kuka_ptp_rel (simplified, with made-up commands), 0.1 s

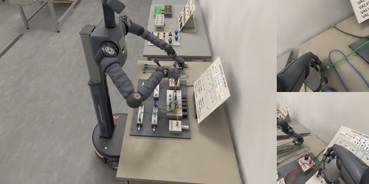R joints 55 44 -77 117 41 -40 54, 474 -2 192, -2 44 -90, 82 52 23, 0, tips 18 36 105, 18 57 108, 7 45 63, -10 42 56, -22 42 51. L joints 17 56 -42 95 33 -41 50, 521 328 15, 2 -17 -98, -99 -12 0, 1, tips 18 -34 106, 18 -57 108, 6 -44 67, -10 -40 60, -21 -40 54. Torso joints 781. Base. Camera 508 -1379 1250, -16 73 -66, 98 17 -4

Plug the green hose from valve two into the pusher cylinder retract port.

R: GRIP(0.6)
L: PTP_REL {A1 0.21, A2 0.64, A3 0.29, A4 1.02, A5 0.55, A6 -0.79, A7 0.09}
L: GRIP(0.0)
L: SET_ring({ring_x 0.1, ring_y -0.9, ring_z -1.7})
